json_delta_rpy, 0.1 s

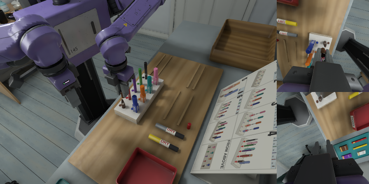R 384 -226 227, 0 0 -100, 100 -6 0, 25. L 420 -62 143, 0 0 -100, -98 -21 0, 16. Base. Camera 773 -312 610, -49 46 -74, 74 67 -7

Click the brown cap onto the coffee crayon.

{"left": {"grip": 0.00}}
